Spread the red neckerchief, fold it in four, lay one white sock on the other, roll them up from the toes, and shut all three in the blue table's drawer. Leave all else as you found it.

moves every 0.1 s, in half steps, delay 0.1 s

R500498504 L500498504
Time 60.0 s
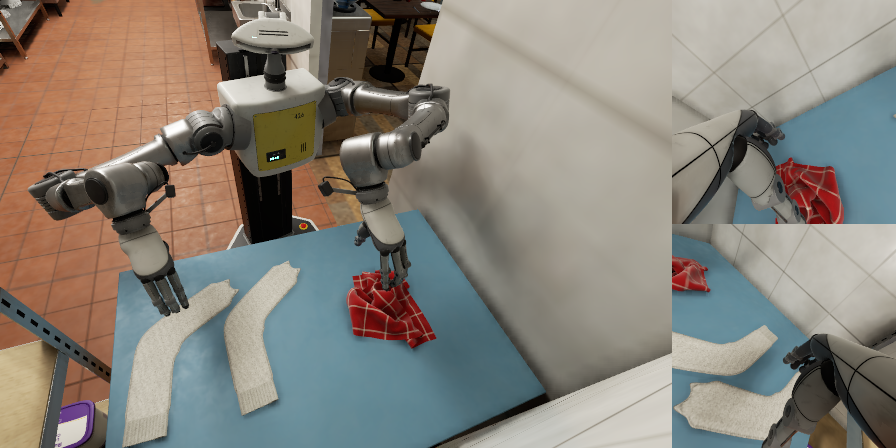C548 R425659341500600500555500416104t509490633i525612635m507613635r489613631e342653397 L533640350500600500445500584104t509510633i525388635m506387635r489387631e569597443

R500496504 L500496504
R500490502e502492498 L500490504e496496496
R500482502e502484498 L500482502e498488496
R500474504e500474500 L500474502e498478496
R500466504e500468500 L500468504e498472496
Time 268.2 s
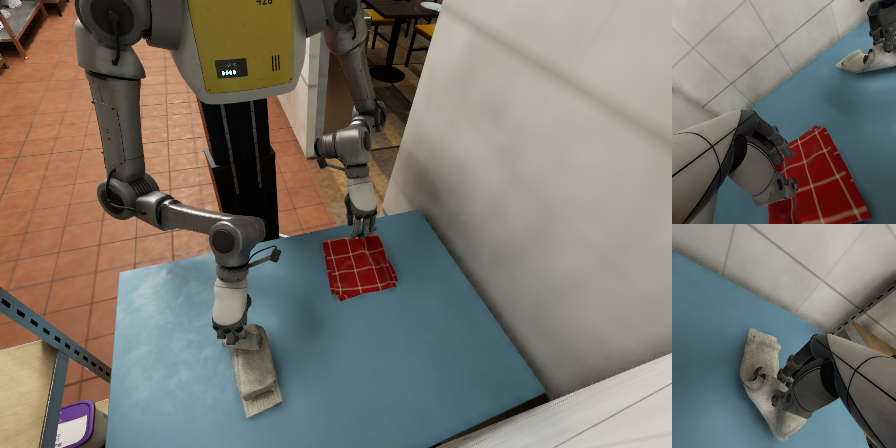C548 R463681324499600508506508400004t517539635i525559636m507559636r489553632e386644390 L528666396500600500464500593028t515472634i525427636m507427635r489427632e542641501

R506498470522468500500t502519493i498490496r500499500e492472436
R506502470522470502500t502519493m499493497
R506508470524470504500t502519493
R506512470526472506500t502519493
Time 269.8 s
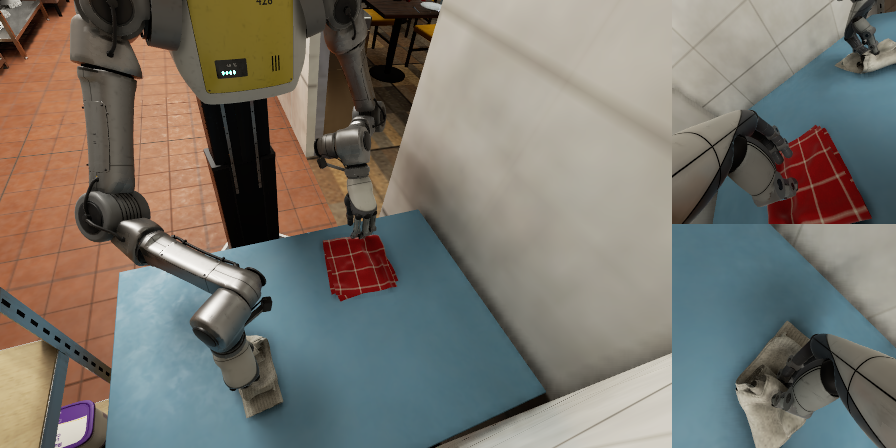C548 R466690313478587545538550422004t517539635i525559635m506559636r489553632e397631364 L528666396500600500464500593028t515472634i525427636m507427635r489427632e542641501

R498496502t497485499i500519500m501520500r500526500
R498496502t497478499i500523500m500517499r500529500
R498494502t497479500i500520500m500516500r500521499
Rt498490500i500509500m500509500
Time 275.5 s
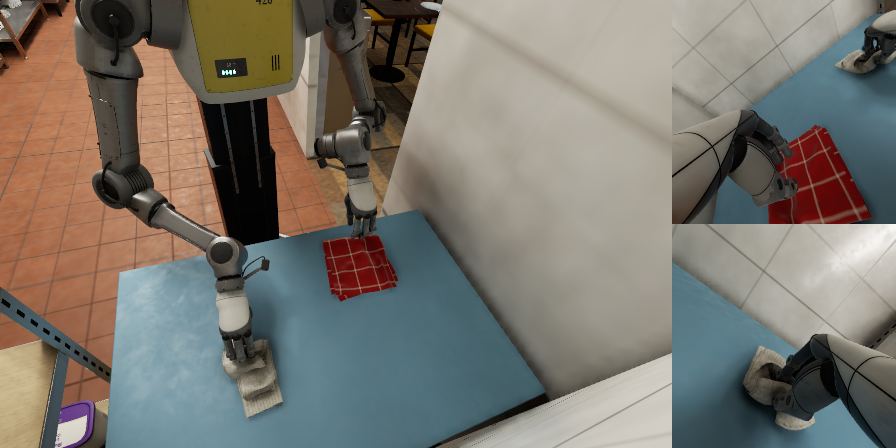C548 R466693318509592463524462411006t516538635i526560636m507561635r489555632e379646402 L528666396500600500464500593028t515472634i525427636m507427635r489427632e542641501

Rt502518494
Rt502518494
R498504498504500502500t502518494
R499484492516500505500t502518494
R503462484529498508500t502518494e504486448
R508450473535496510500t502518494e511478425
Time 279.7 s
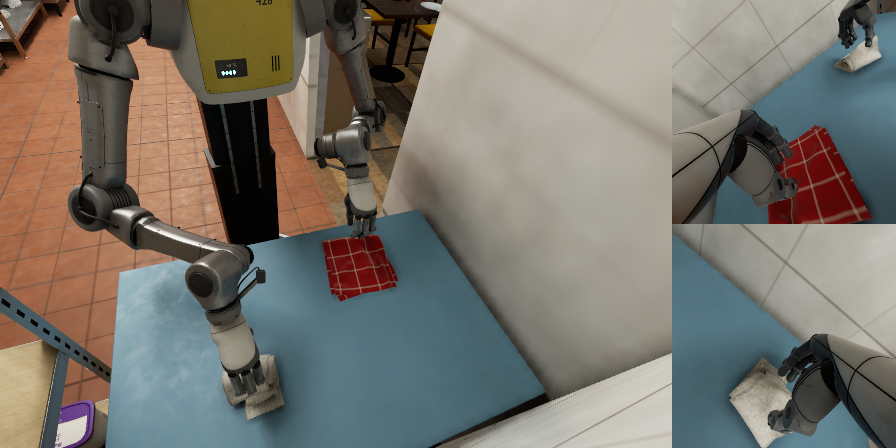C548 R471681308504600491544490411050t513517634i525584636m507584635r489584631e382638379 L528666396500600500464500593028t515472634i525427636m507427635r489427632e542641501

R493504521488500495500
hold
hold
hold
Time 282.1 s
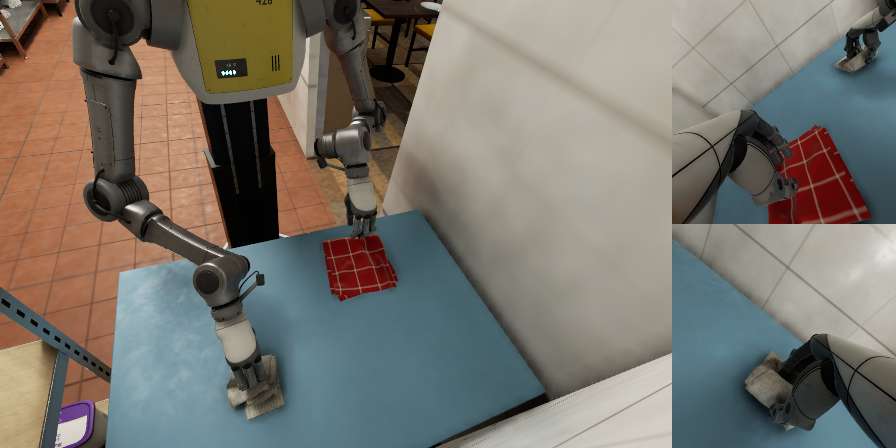C548 R472693308510597479543477413031t515528634i524574636m506574635r489573631e383643389 L528666396500600500464500593028t515472634i525427636m507427635r489427632e542641501

R500506500494500496500t501504500i500494500m500495500r500495500
R500504498492502495500t501505500i500494500r500495500
R500506498490502495500t501505500i500493499m500496500r500494500
R500506498485500493500t501505500i500493499m500496500r500494500
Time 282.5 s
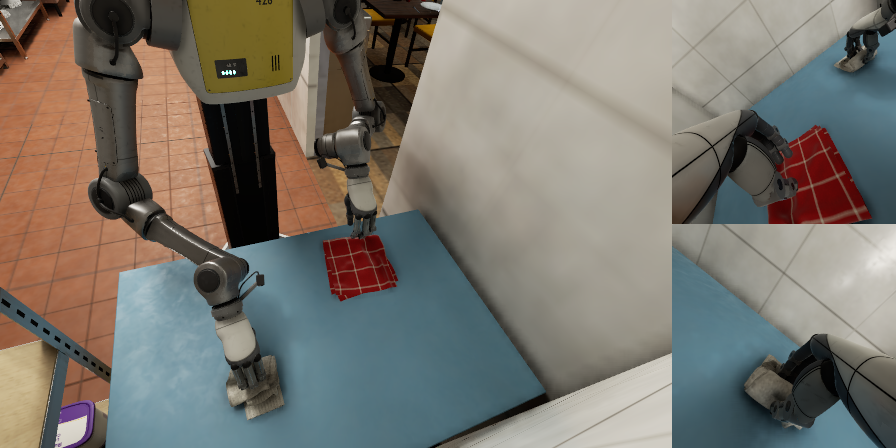C548 R473693307514595472541469414024t515530635i525569636m506570635r489567632e384644393 L528666396500600500464500593028t515472634i525427636m507427635r489427632e542641501

R500506498485500493500t501506499i500493499m500496500r500494500
R500506500490500495500t500502499m500496500r500494499
R500506498i500494499m500496500r500493499
R500508496i500498499m500496500r500493499
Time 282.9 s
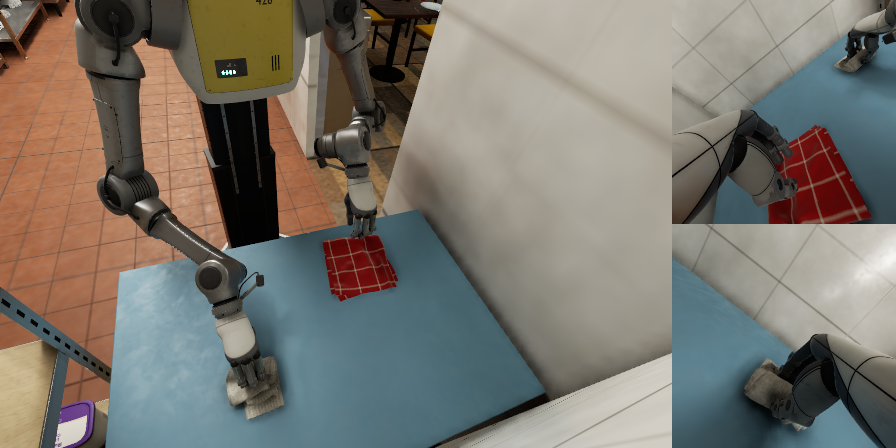C548 R473693307517593466540462417021t515530634i525566636m506566635r489562632e385646397 L528666396500600500464500593028t515472634i525427636m507427635r489427632e542641501

R500508496t500502500m500495500
Rt500502500r500494499
Ri500499500m500495500r500494499
Rt501506499i500498500m500499500r500501499
Rt501512498i499495499m500498499
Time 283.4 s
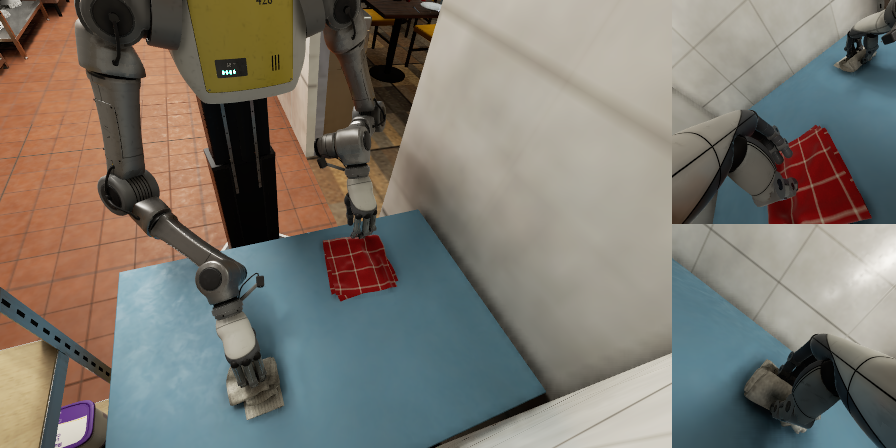C548 R473693306517593466540462417020t515529635i525566636m506563636r488558632e385646397 L528666396500600500464500593028t515472634i525427636m507427635r489427632e542641501

Rt502518495i499491497m500496498r500501499
Rt502518495i499491497m500495498
Rt501516495i499491497m500494498
Rt501514496r500498500
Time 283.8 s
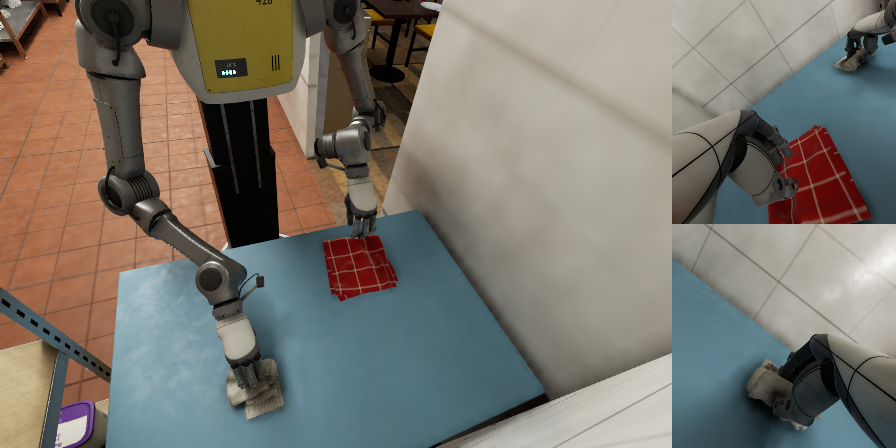C548 R473693306517593466540462417014t516535634i525565635m507564635r488560632e385646397 L528666396500600500464500593028t515472634i525427636m507427635r489427632e542641501

Rt501514496
R500502500t501514496
R503482492514500505500t501514496
R507460483527500512500t501514496
R510448477533500516500t501514496
R514450473535500518500t501514496e517456399
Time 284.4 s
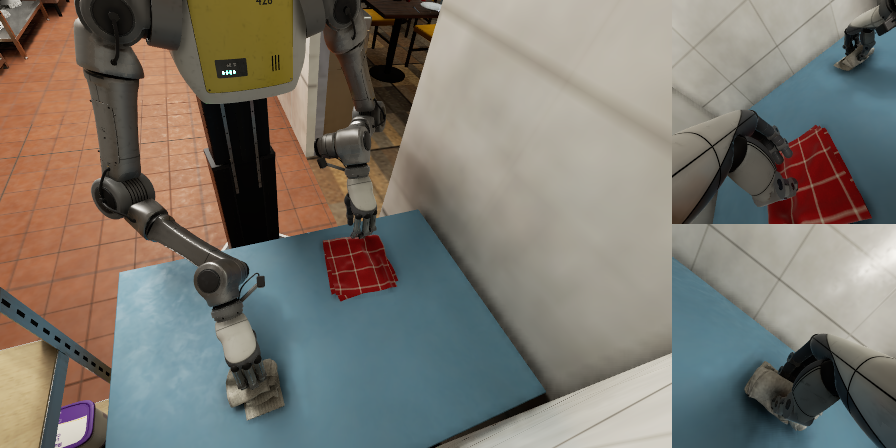C548 R474689304512596477542474413012t516535634i525563635m507563635r488560632e385642385 L528666396500600500464500593028t515472634i525427636m507427635r489427632e542641501

R518456469535498518500t501514496i499492498e531450398
R519462463535498518500t501515496r500498499
R519474459535498518500t501515495m500494498
R521486456533500518500t501515495i498492497
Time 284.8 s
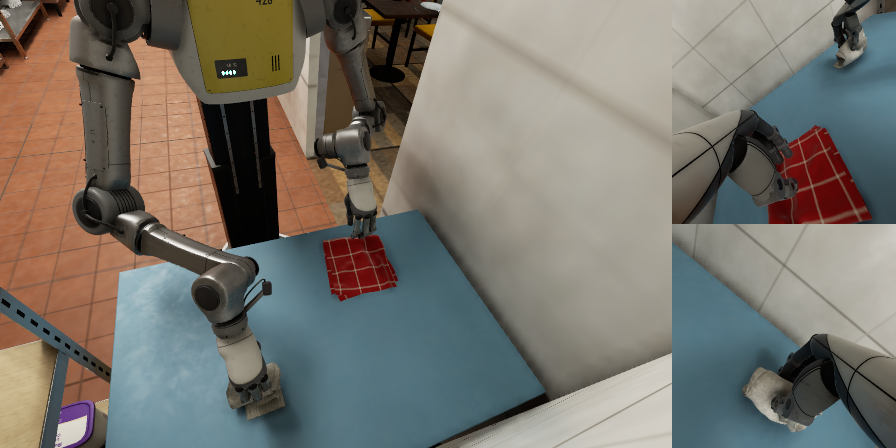C548 R477682298501600501544501410012t516535634i525563635m507563635r488559632e393632367 L528666396500600500464500593028t515472634i525427636m507427635r489427632e542641501

R521498456533500518500t501516495r500498500
R521508460533500518500t501516495
R518516465533498516500t501516495
R516524471531498516500t501516495
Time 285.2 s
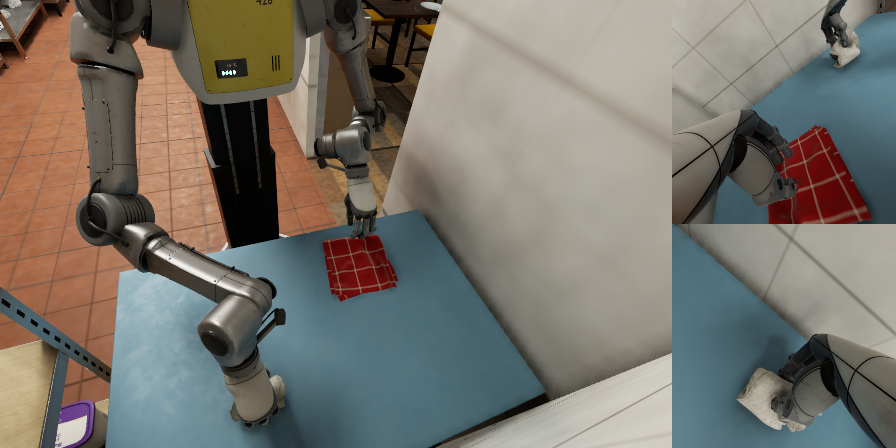C548 R481683290488596525543528414011t516535634i524562635m507562635r488559632e409622354 L528666396500600500464500593028t515472634i525427636m507427635r489427632e542641501

R510530477529500516500t501516495
R507528485525500514500t501516495
R502516494515500509500t501516495
Rt501516495
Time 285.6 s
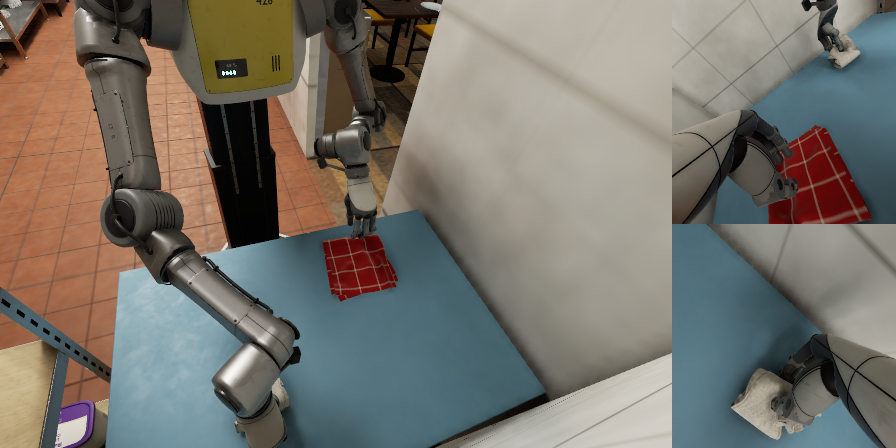C548 R483689286478587545539550423011t516535634i524562635m507561635r488558632e428611349 L528666396500600500464500593028t515472634i525427636m507427635r489427632e542641501

Rt501516495
Rt501516495
Rt501516495
Rt501516495
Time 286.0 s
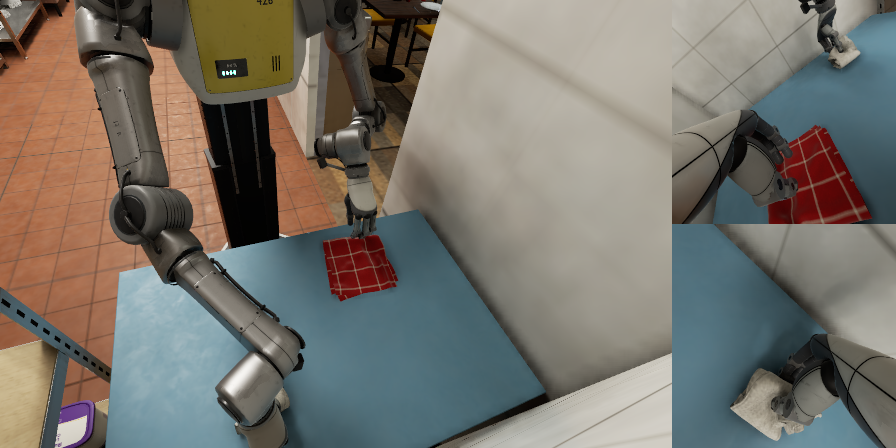C548 R483688286478587545539550423011t516535634i524562635m507561635r488558632e428611349 L528666396500600500464500593028t515472634i525427636m507427635r489427632e542641501

Rt501516495
Rt501516495
Rt500510498i500499500m500501500r500504501
Rt497488502i501519503m500519503r500522503
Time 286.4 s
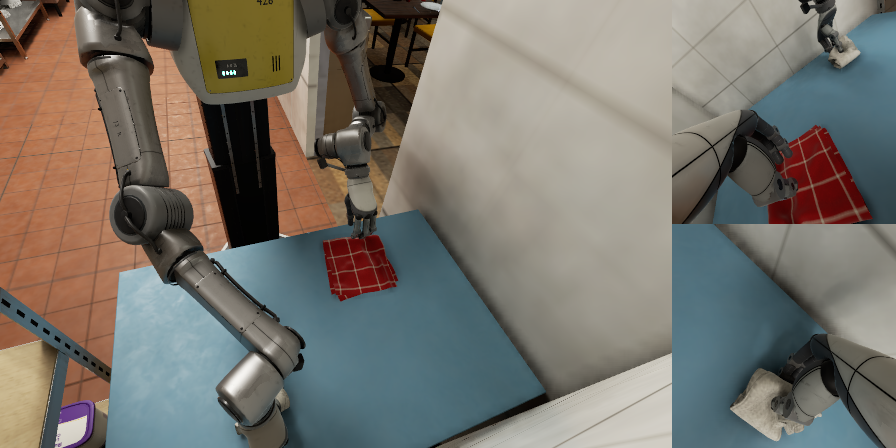C548 R483689286478587544539550422012t516534634i524562635m507562635r488559632e428611349 L528666396500600500464500593028t515472634i525427636m507427635r489427632e542641501

R498496502t494466501i501540502m500540502r500544501
R498494502t494461499i500537500m499542499r501538500
Rt495469497i500528497
R498494504t498486498r500513497
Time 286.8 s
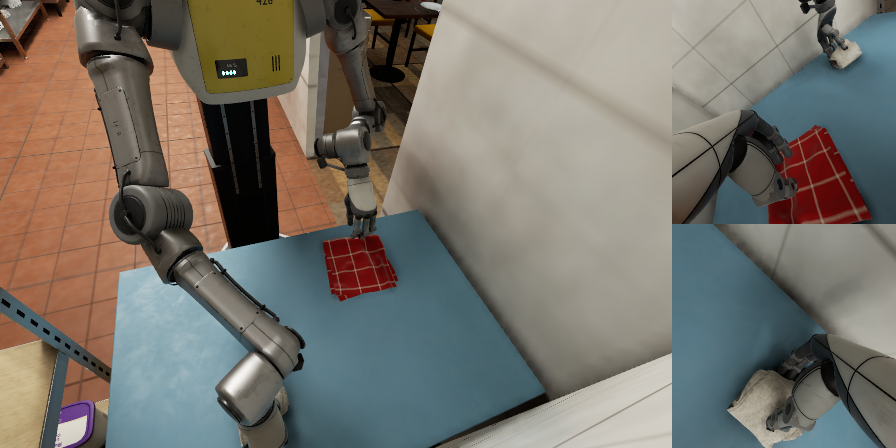C548 R483688286478587545539550422091t510498634i525603636m506606636r489602634e428611349 L528666396500600500464500593028t515472634i525427636m507427635r489427632e542641501

R500486502496500496500t499496499
R500474498487500493500i500501500
R500462496477500488500
R500456500471500486500
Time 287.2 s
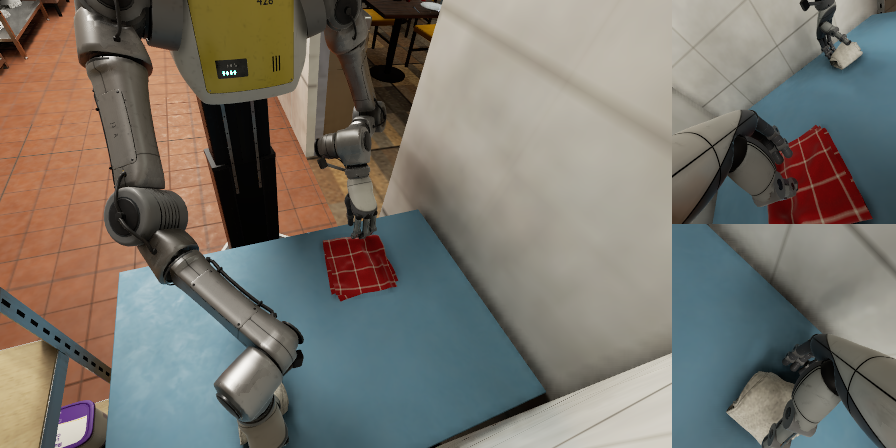C548 R483685285480590539540544420099t509494634i525609635m506609635r488610631e420615350 L528666396500600500464500593028t515472634i525427636m507427635r489427632e542641501

R498460506469502484500
R499470514469502484500
R497478520471500484500
R498480524471500484500
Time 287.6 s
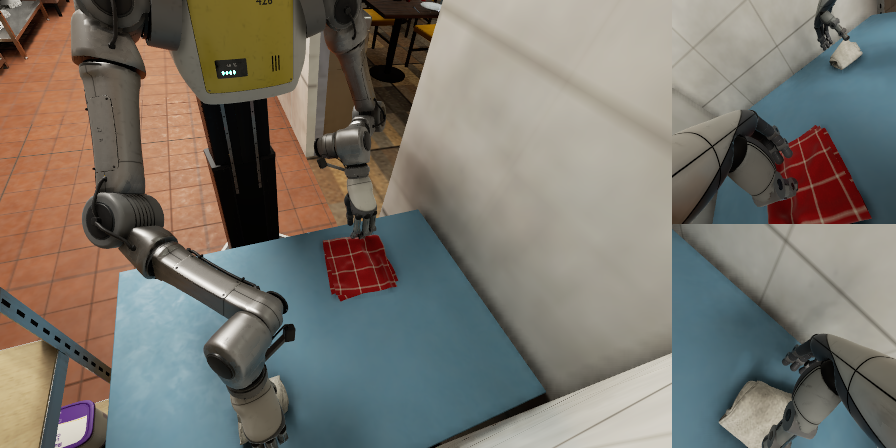C548 R484677286492598516544517412099t509493633i525609635m506609635r488610631e406623355 L528666396500600500464500593028t515472634i525427636m507427635r489427632e542641501

R496484524475500486500e454528529
R497486520479500489500
R497490512487500493500
hold
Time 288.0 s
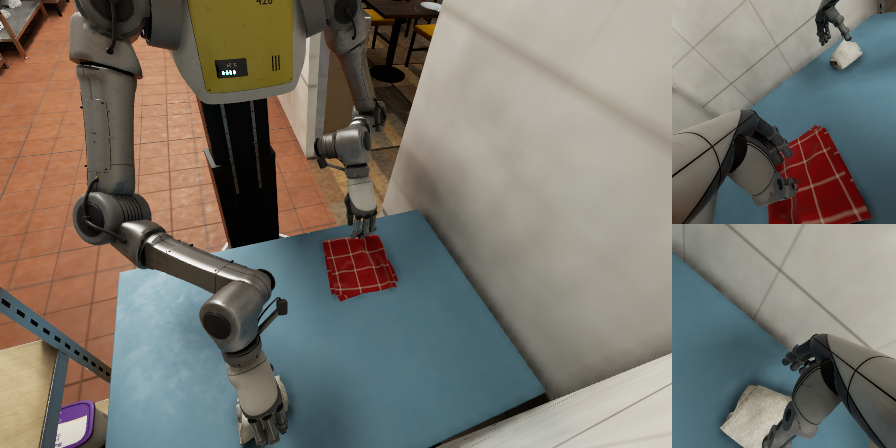C548 R484675290500600501544501410099t509493633i525609635m506609635r488610631e398628361 L528666396500600500464500593028t515472634i525427636m507427635r489427632e542640501

hold
R500502502
R495518510
R491536519
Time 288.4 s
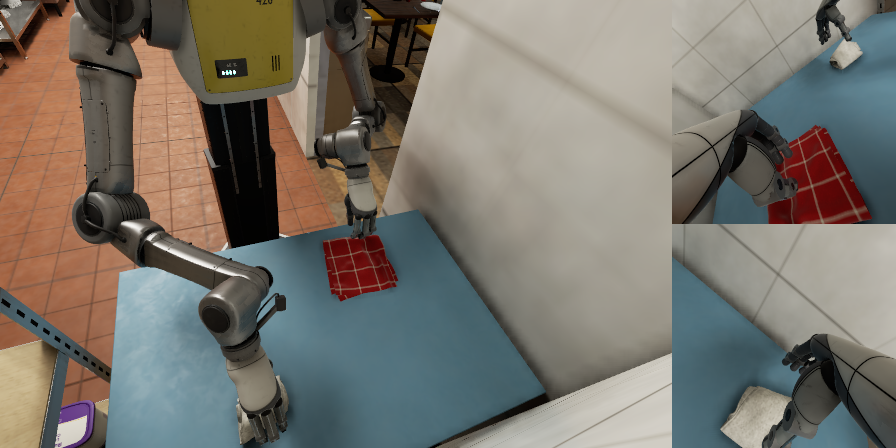C548 R484675290500600500544500410099t509493633i525609635m506609635r488610631e398629362 L528666396500600500464500593028t515472634i525427636m507427635r489427632e542640501

R491544517
R495542510
R496540506
R498540504
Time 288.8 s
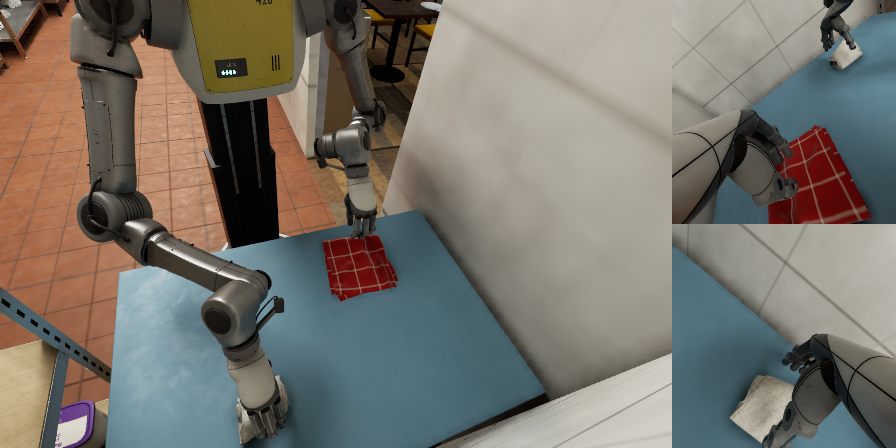C548 R482684292500600501544501410099t509493633i525609635m506609635r488610631e398631365 L528666396500600500464500593028t515472634i525427636m507427635r489427632e542640501

R500538502
R500536500
R498530500498500500500
R498524502
